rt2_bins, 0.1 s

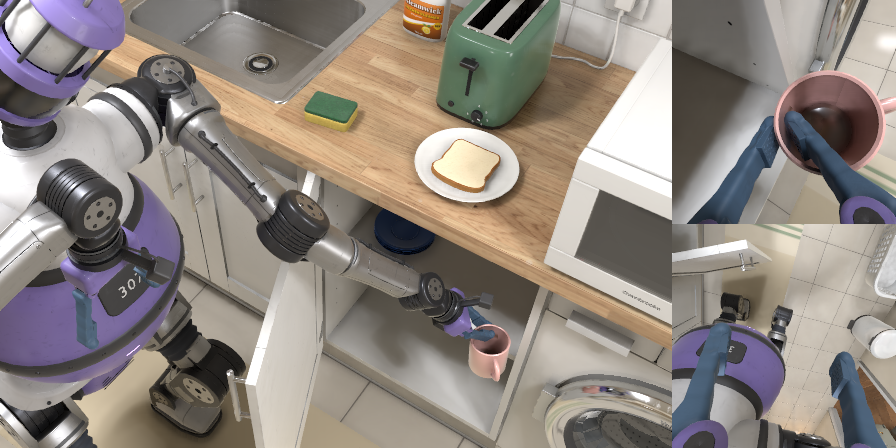R 330 -127 1143, 0 0 -100, 0 -100 0, 100. L 650 447 633, 54 43 -72, 63 -78 1, 4. Camera 885 -450 1985, -36 54 -76, 83 56 0

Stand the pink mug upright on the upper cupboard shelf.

0 128 128 128 128 128 128 0 119 131 127 128 128 137 255
